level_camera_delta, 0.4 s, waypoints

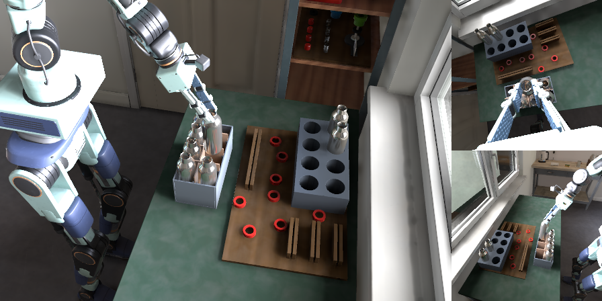R -34 788 835, 44 90 2, -17 11 -98, 27. Base. Camera 1101, 1 75 66, 100 -1 0

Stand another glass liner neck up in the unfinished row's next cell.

R499538497498500500495 B500500500
